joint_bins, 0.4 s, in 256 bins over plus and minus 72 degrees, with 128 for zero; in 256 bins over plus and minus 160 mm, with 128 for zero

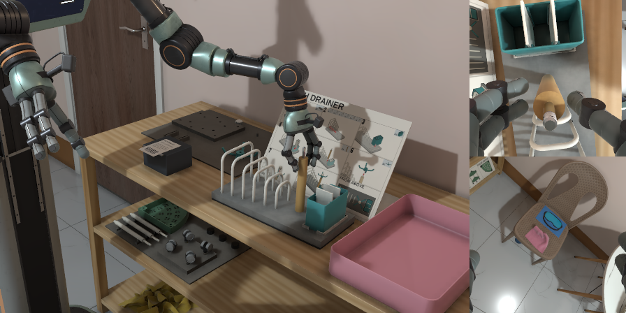R joints 8 14 137 6 -104 61, 505 -286 1231, 65 -9 -75, 41 -79 45, 126, tips 0 -75 146, 12 74 147, -12 74 147. L joints 25 21 62 25 -75 63, 588 401 953, 23 -6 -97, -29 -96 -1, 36, tips 0 27 145, 12 -26 147, -12 -26 147. Torso joints 930. Base. Camera 1174 -803 1606, -50 75 -43, 83 56 1

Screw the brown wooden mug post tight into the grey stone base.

128 128 128 128 128 128 255 128 128 128 128 128 128 128 128 128 146 122 105 111 116 147 73 128 128 128 128 128 128 128 128 128 128 128 128 128
